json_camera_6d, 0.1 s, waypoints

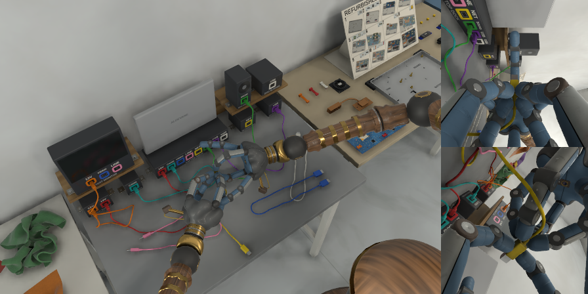R -22 79 1236, -95 27 -12, -6 -59 -80, 9, tips 0 -14 162, 116 0 177, 0 15 162, -116 0 177. L -20 99 1219, 28 -77 57, -72 -56 -41, 11, tips 0 15 177, 14 0 176, 0 -15 177, -15 0 177. Base. Camera 1184, -5 -60 -80
{"right": {"position": [-0.022, 0.079, 1.236], "rotation": [0.291, 0.757, -0.585, -0.064, -0.595, -0.801], "gripper": 0.009, "thumb": [0.000, -0.014, 0.162], "index": [0.116, 0.000, 0.177], "middle": [0.000, 0.015, 0.162], "ring": [-0.116, 0.000, 0.177]}, "left": {"position": [-0.020, 0.099, 1.219], "rotation": [-0.639, 0.297, 0.709, -0.718, -0.561, -0.412], "gripper": 0.011, "thumb": [0.000, 0.015, 0.177], "index": [0.014, 0.000, 0.176], "middle": [0.000, -0.015, 0.177], "ring": [-0.015, 0.000, 0.177]}, "base": [0.000, 0.000, 0.000]}

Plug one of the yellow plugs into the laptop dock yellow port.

{"right": {"position": [-0.022, 0.079, 1.236], "rotation": [0.293, 0.756, -0.585, -0.068, -0.594, -0.802], "gripper": 0.000, "thumb": [0.000, -0.004, 0.154], "index": [0.116, 0.000, 0.176], "middle": [0.000, -0.001, 0.150], "ring": [-0.116, 0.000, 0.177]}, "left": {"position": [-0.020, 0.099, 1.218], "rotation": [-0.646, 0.299, 0.702, -0.714, -0.563, -0.416], "gripper": 0.009, "thumb": [0.000, 0.014, 0.179], "index": [0.014, 0.000, 0.179], "middle": [0.000, -0.015, 0.179], "ring": [-0.014, 0.000, 0.179]}, "base": [0.000, 0.000, 0.000]}
